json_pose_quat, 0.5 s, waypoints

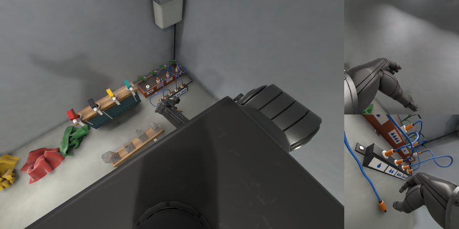R 410 -277 70, -25 -38 -89, 78 -62 4, 15, tips 13 20 105, 13 59 105, 5 36 62, -8 34 56, -18 33 50. L 435 282 710, 77 -56 -31, -60 -80 -3, 81, tips 13 10 103, 18 -89 104, 3 -89 105, -11 -90 102, -24 -88 86. Base. Head -34 66. Camera 102 -31 782, 34 -23 -91, -56 -83 0
{"right": {"position": [0.410, -0.277, 0.070], "rotation": [0.122, 0.876, 0.420, -0.203], "gripper": 0.015, "thumb": [0.013, 0.020, 0.105], "index": [0.013, 0.059, 0.105], "middle": [0.005, 0.036, 0.062], "ring": [-0.008, 0.034, 0.056], "little": [-0.018, 0.033, 0.050]}, "left": {"position": [0.435, 0.282, 0.710], "rotation": [0.173, 0.764, -0.263, 0.563], "gripper": 0.081, "thumb": [0.013, 0.010, 0.103], "index": [0.018, -0.089, 0.104], "middle": [0.003, -0.089, 0.105], "ring": [-0.011, -0.090, 0.102], "little": [-0.024, -0.088, 0.086]}, "base": [0.000, 0.000, 0.000], "head": [-0.593, 1.148]}

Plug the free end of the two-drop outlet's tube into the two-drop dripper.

{"right": {"position": [0.397, -0.275, 0.058], "rotation": [0.107, 0.877, 0.406, -0.234], "ring": [-0.009, 0.034, 0.056]}, "left": {"position": [0.434, 0.281, 0.710], "rotation": [0.172, 0.764, -0.263, 0.564]}, "base": [0.000, -0.001, 0.000]}
